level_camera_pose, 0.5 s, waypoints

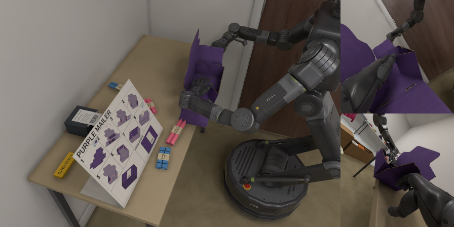R 267 942 1368, -46 84 -30, -43 -50 -75, 65, tips 15 8 124, 21 85 125, 4 91 125, -13 86 121, -27 88 109. L 183 981 1088, 27 88 39, -32 47 -83, 28, tips 51 -106 74, 27 -143 97, 4 -153 102, -17 -145 97, -40 -123 84. Base. Camera 1769, 1 71 70, 100 -1 0
R567735592454584470457450425065t500500500i500500500m500500500r500500500l500500500 L546745522527588539468547417028t500500500i500500500m500500500r500500500l500500500 B500500500

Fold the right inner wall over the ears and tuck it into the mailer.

R572732594444566450452425455063t499500500i500501501m500495500r501500501l499499500 L546747522530587538470547417028t499500501l500500501
